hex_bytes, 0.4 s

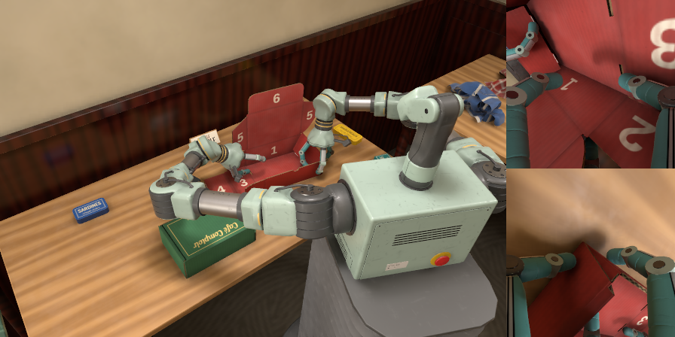R 226 987 1103, -9 96 -27, -79 -24 -57, 45, tips 0 -27 136, 26 15 144, -29 19 145. L -2 965 1116, 65 58 49, -43 81 -40, 69, tips 0 45 147, 39 -23 147, -32 -18 148. Base. Camera 1796, 0 67 74, 100 0 0

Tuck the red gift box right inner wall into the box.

7FE8157F27F88017F5D008008337EE7C87E07F78307E17EF7D97917A97F27E68036BE8008008008008008008008008008007FF7FD
